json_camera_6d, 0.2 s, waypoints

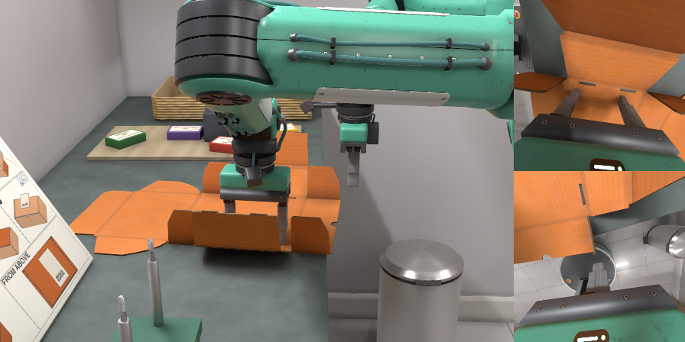R 186 17 1248, 3 93 35, 18 -35 92, 0. L 0 110 1105, 3 93 35, -98 -4 19, 75. Base. Camera 518, -3 -93 -36
{"right": {"position": [0.186, 0.017, 1.248], "rotation": [-0.983, -0.033, 0.178, 0.178, -0.354, 0.918], "gripper": 0.000}, "left": {"position": [0.000, 0.110, 1.105], "rotation": [-0.191, 0.353, -0.916, -0.981, -0.043, 0.188], "gripper": 0.075}, "base": [0.000, 0.000, 0.000]}

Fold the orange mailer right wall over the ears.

{"right": {"position": [0.184, 0.016, 1.248], "rotation": [-0.983, -0.032, 0.179, 0.178, -0.354, 0.918], "gripper": 0.001}, "left": {"position": [0.000, 0.120, 1.108], "rotation": [-0.191, 0.351, -0.917, -0.981, -0.042, 0.189], "gripper": 0.075}, "base": [0.000, 0.000, 0.000]}
